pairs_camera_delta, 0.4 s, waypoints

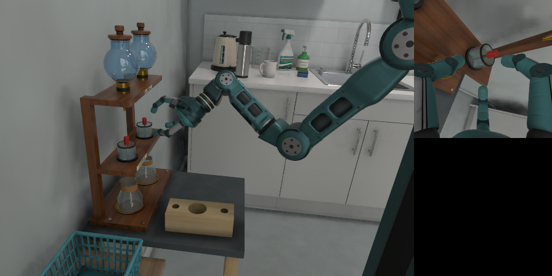R -147 -50 960, -84 26 47, 12 -75 65, 66, tips 0 -41 152, 35 20 152, -36 21 152. Camera 588, 5 -92 -40

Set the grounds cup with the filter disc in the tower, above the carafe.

position x=+57 y=+2 z=-24 grip=-1 thumb thumb_x=+0 thumb_y=-1 thumb_z=+0 index index_x=+0 index_y=+0 index_z=+0 middle middle_x=-1 middle_y=+0 middle_z=+0
